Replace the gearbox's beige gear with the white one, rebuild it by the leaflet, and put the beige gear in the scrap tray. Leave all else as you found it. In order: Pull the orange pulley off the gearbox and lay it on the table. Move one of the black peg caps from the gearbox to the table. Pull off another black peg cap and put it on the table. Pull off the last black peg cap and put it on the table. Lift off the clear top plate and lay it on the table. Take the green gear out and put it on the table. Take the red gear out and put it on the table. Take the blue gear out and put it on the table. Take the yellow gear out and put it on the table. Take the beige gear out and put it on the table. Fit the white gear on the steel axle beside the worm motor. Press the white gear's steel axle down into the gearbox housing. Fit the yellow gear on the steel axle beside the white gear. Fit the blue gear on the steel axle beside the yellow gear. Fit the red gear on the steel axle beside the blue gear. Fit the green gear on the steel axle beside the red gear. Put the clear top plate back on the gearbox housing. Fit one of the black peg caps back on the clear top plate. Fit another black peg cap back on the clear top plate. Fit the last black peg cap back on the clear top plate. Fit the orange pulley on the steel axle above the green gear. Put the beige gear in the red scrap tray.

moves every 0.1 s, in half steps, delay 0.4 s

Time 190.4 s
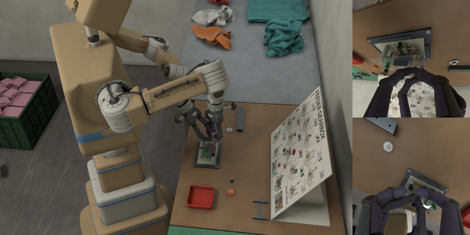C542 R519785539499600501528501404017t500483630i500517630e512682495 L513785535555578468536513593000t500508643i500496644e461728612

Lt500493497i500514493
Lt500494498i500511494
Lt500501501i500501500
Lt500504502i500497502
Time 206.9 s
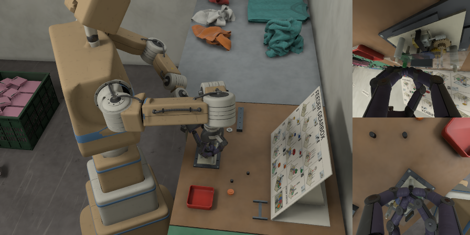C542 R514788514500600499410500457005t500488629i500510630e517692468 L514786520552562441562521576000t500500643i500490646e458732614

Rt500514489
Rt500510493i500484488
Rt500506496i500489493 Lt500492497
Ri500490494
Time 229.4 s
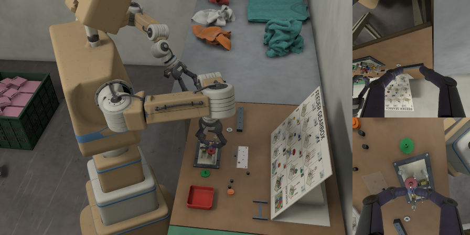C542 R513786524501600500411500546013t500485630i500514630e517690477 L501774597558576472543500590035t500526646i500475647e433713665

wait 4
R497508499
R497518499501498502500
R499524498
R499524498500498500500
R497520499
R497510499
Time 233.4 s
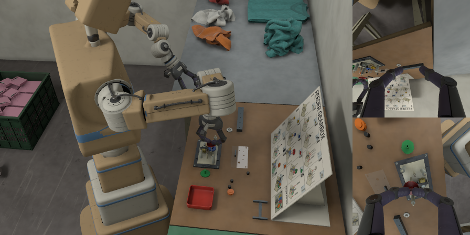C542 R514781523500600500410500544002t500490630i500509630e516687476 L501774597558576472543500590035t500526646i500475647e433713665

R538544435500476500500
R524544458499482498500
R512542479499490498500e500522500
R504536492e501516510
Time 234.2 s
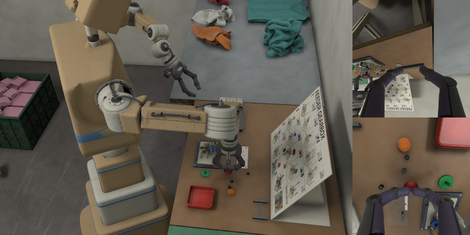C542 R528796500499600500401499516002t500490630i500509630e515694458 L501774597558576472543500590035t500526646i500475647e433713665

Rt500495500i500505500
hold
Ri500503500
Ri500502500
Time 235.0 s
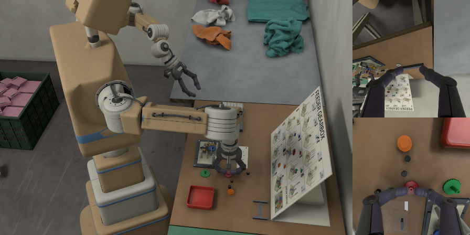C542 R528800500500600500401500516012t500485630i500514630e515696459 L501774597558576472543500590035t500526646i500475647e433713665

R496454506
R489442518
R481444533
R469452561500498500500
R459462581e506482570
R454470591e505482585
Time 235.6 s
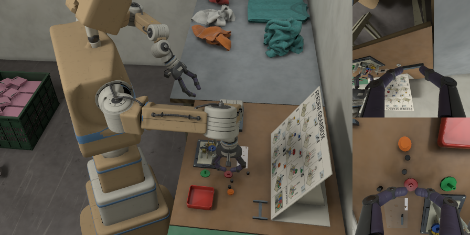C542 R528795500500600500401500516013t500485630i500515630e515693458 L501774597558576472543500590035t500526646i500475647e433713665

R455476588
R460484572
R471498552
R484510528
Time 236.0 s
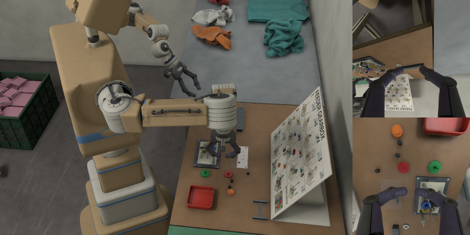C542 R524787509500600500401500516013t500485630i500515630e516688466 L501774597558576472543500590035t500526646i500475647e434713665

R493518511
R497512503
R497504499
hold
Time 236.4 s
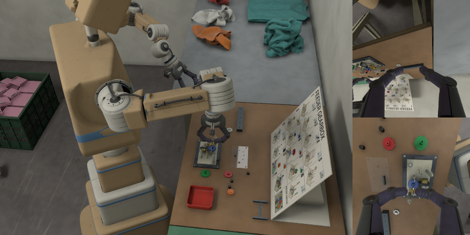C542 R515783527500600499401500516013t500485630i500515630e516687480 L501774597558576472543500590035t500526646i500475647e433713665

hold
hold
hold
hold
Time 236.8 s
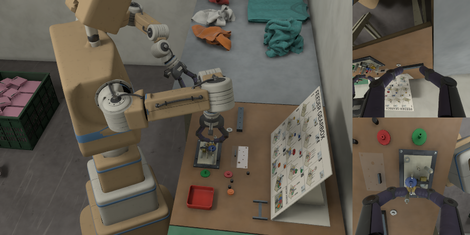C542 R515786529500600500401500516013t500485630i500515630e516689482 L501774597558576472543500590035t500526646i500475647e433713665

hold
R499510498
R499522498
R497530499
R497528499
R497522499
R499514498
hold
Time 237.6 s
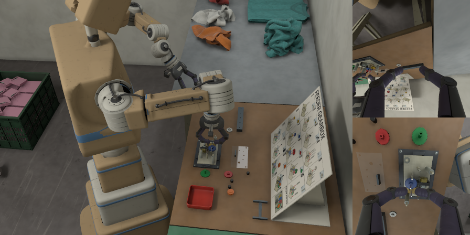C542 R515788529500600500401500516013t500485630i500515630e516691483 L501774597558576472543500590035t500526646i500475647e433713665

hold
hold
Rt500505500i500495500
R497498499
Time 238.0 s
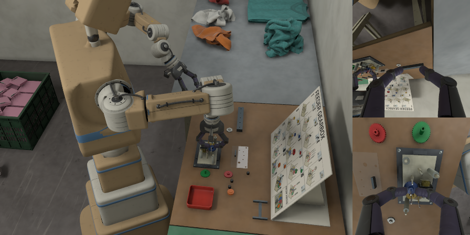C542 R515793529500600500401500516013t500485630i500515630e516694483 L501774597558576472543500590035t500526646i500475647e433713665

Rt500505500i500495500
Rt500503500i500495500
Rt500500499i500498499
Rt500501498i500496497
hold
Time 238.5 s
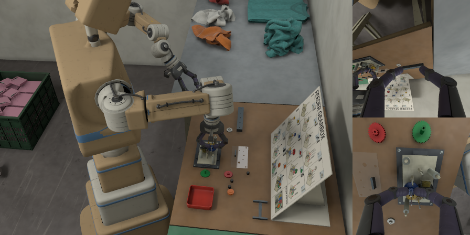C542 R515794529500600500401500516006t500488630i500511630e516695483 L501774597558576472543500590035t500526646i500475647e433713665

Rt500503499i500495498
hold
Rt500504499i500495498
Ri500494497
Rt500504498i500493497
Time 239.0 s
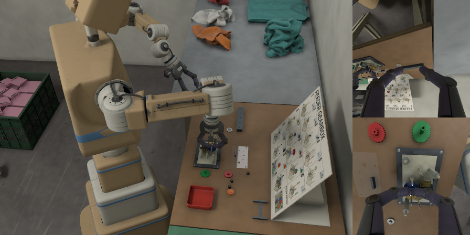C542 R515794529500600500401500516003t500489629i500509630e516695483 L501774597558576472543500590035t500526646i500475647e433713665

R499498498
R499496498t500505497i500491495
R499494498
R497486499t500507496i500490494
R497474499
R497462499t500508496i500489494
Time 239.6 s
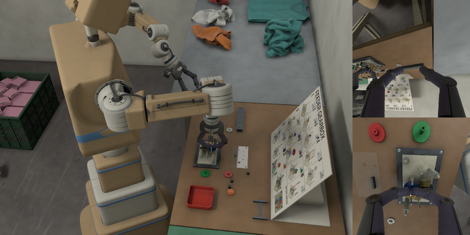C542 R515794529500600500401500516003t500489629i500509630e516695483 L501774597558576472543500590035t500526646i500475647e433713665

R499456498
R499454498
R497452499
R498462513
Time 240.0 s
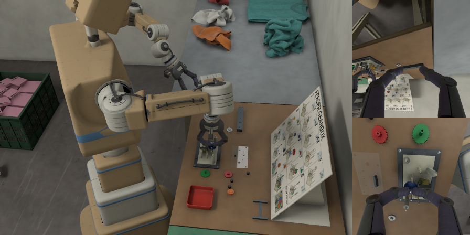C542 R515790529500600500401500516002t500490630i500509630e516693483 L501774597558576472543500590035t500526646i500475647e433713665

R503480541
R506502570
R508520588e478514593
R506538584e474528593
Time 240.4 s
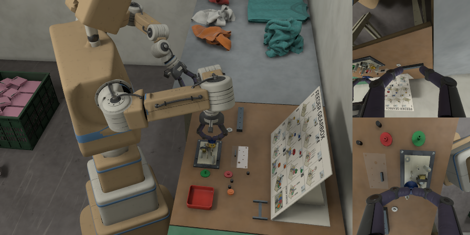C542 R515782529500600500401500516002t500490630i500509631e516687481 L501774597558576472543500590035t500526646i500475647e433713665

R505556566
R503566541
R502560518
R499548504
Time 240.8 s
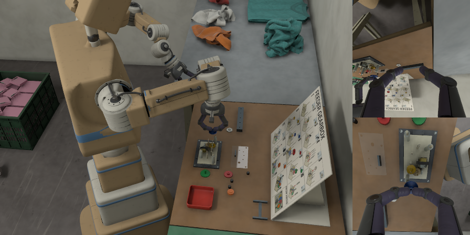C542 R516783544499600499401499516002t500490630i500509631e513687494 L501774597558576472543500590035t500526646i500475647e433713665

R497536499
R499522498t500504498i500494497
Rt500499500i500499500
Rt500498500i500502500
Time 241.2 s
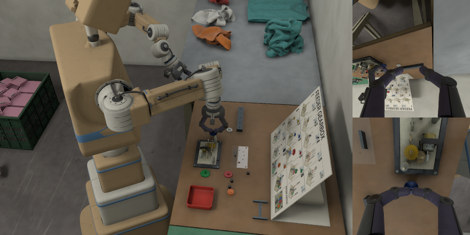C542 R517794551499600499401499516002t500490630i500509631e509696506 L501774598558576472543500590035t500526646i500475647e433713665

Rt500495500i500505500
Rt500495500i500506500
hold
hold
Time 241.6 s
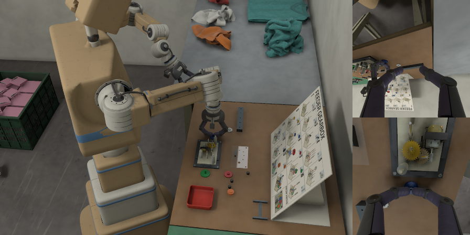C542 R517799552500600500401500516002t500490630i500509631e508700507 L501774597558576472543500590035t500526646i500475647e433713665

hold
hold
hold
R498476494500498500500
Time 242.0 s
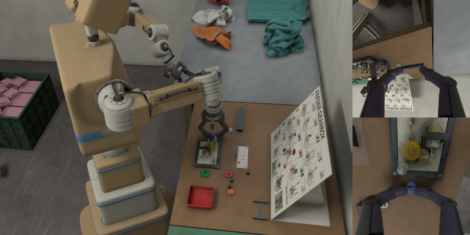C542 R517800552500600500401500516013t500484630i500514631e508700507 L501774598558576472543500590035t500526646i500475647e433713665

R497456490500494500500t500501500
R496442474500486500500
R492440456500478500500
R492444437500474500500
R490456430500472500500
R492474437501478502500
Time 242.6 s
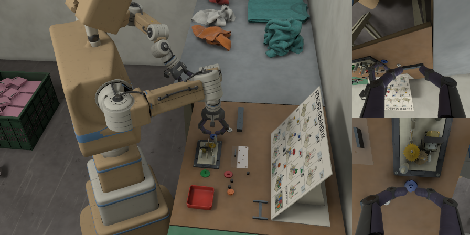C542 R517795551500600500401500514013t500484630i500515631e509697505 L501774598558576472543500590035t500526646i500475647e433713665

R493488454499484503500
R495504472498490501500
R498514486
R498514494500498500500
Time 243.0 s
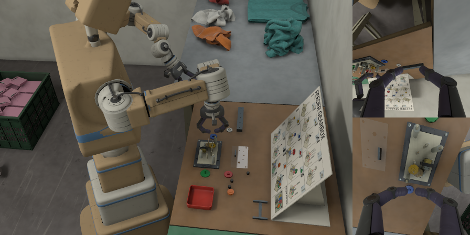C542 R516785540501600500400501497013t500485630i500515631e514688493 L501774597558576472543500590035t500526646i500475647e433713665

hold
R497498499
Re496494508
hold
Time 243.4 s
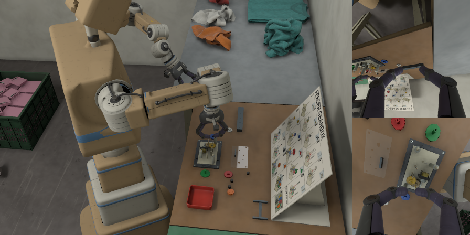C542 R515785534500600500401500488013t500485630i500515631e515688487 L501774597558576472543500590035t500526646i500475647e433713665

hold
hold
hold
hold
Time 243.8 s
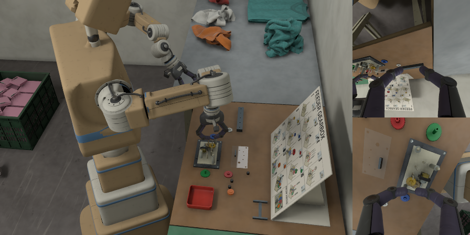C542 R515786534500600500401500488013t500485630i500515631e515688488 L501774597558576472543500590035t500526646i500475647e433713665

hold
R499512498
R499526498
R499534496
R499532496
R499524498
R497518499
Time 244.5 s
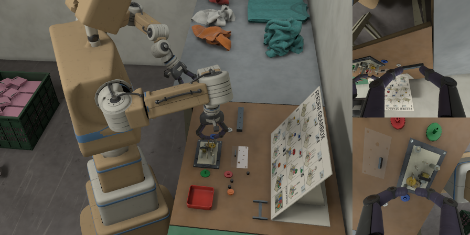C542 R515787534500600500401500488013t500485630i500515631e515688488 L501774597558576472543500590035t500526646i500475647e433713665

hold
hold
hold
Rt500505500i500495500
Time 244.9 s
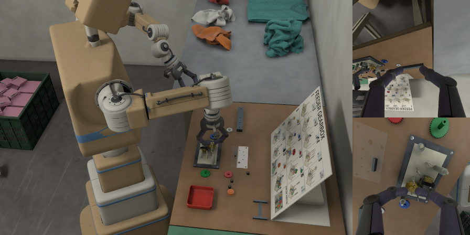C542 R515794534500600500401500488013t500485630i500515631e515693489 L501774597558576472543500590035t500526646i500475647e433713665

hold
Rt500504500i500495500
Rt500503500i500495500
Rt500500499i500498499
Rt500502498i500495497
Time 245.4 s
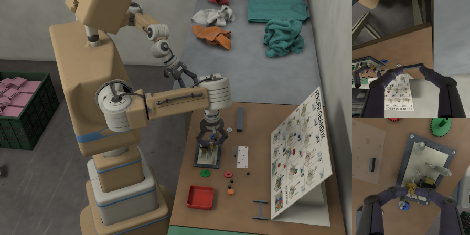C542 R515795534500600500401500488011t500486630i500514631e515694489 L501774597558576472543500590035t500526646i500475647e433713665

hold
Rt500503499i500495498
Ri500495497
Rt500504498i500494497
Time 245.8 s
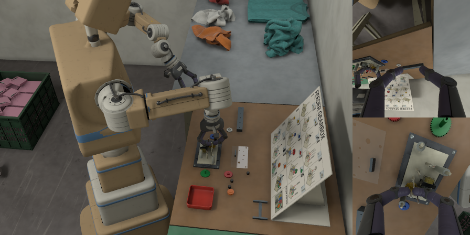C542 R515795534500600500401500488003t500489630i500510631e515694489 L501774597558576472543500590035t500526646i500475647e433713665

Ri500493496
hold
Rt500505497i500491495
R499496498
R499494498t500506496i500490494
R497486499
R497474499t500507496i500488493
R497464499
R499460498
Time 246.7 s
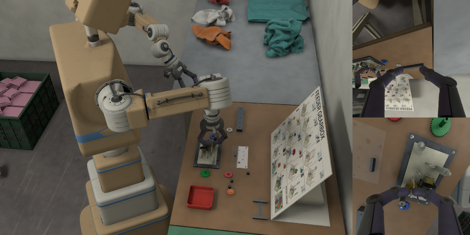C542 R515795534500600500401500488002t500490630i500509630e515693489 L501774597558576472543500590035t500526646i500475647e433713665

R499458496
R499454498
R497458490
R497464478500502500500
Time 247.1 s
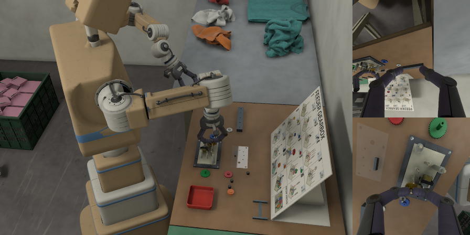C542 R515790534500600500401500488002t500490630i500509630e515691488 L501774597558576472543500590035t500526646i500475647e433713665

R496480455500506500500
R494502430501512502500
R493518408501516502500e505508425
R492526391498520501500
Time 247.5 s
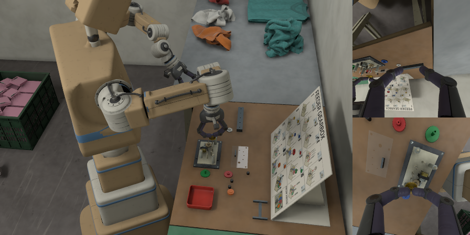C542 R515782533500600500401500488002t500490630i500509631e515685486 L501774597558576472543500590035t500526646i500475647e433713665

R492528385498522501500
R491528387500522500500
R492530404500518500500
R493536427500514500500
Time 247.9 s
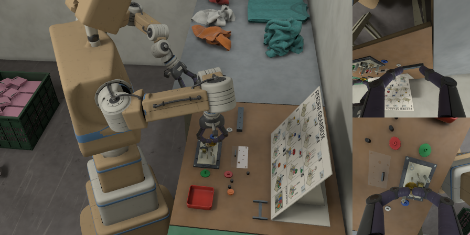C542 R514782520500600501400500496002t500490630i500509631e516684474 L501774597558576472543500590035t500526646i500475647e433713665

R495542453500510500500
R496544474498506501500
R497538490498504501500
R499528498499502498500
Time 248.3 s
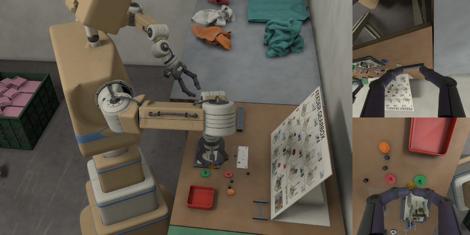C542 R513788498500600501401500510002t500490630i500509630e514688453 L501774597558576472543500590035t500526646i500475647e433713665

R498518501t500504498i500494497
Rt500501500i500499500
Rt500498500i500502500
Rt500495500i500505500
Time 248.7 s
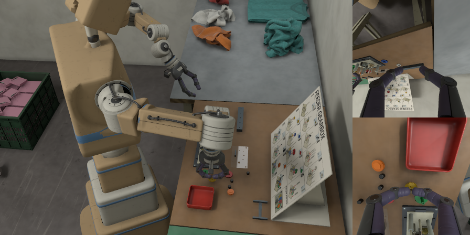C542 R512797492499600500401499516002t500490630i500509630e513694449 L501774597558576472543500590035t500526646i500475647e433713665

hold
Ri500504500
hold
hold
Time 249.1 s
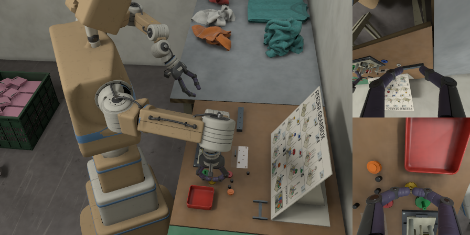C542 R512800492500600500401500516002t500490630i500509631e513696449 L501774597558576472543500590035t500526646i500475647e433713665

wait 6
R497478503501494502500
R498458507501484504500e498484494
R500448519502472508500
R498448532505460509500
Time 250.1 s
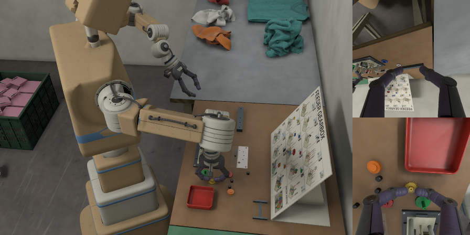C542 R512799492500600500401500516012t500485630i500514631e513696449 L501774597558576472543500590035t500526646i500475647e433713665

R498456553506444513500
R498470570507432516500
R500478582508424518500
R498482585510418518500
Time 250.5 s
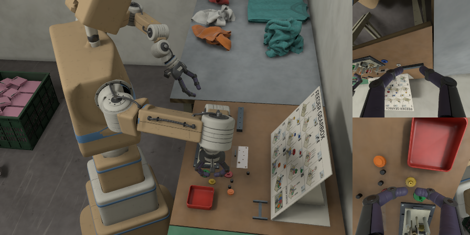C542 R512793493497600501400497506012t500485630i500515631e513693448 L501774597558576472543500590035t500526646i500475647e433713665

R497484587510416518500
R498484585510418518500
R498484585510422518500e490486623
R498486583509428516500
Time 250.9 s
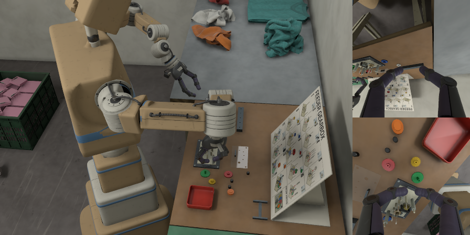C542 R512787507486599502409488462013t500485630i500515631e515689459 L501774597558576472543500590035t500526646i500475647e433713665

R497494568508446512500
R497504549505462509500
R499514528504476505500
R497518511503486501500
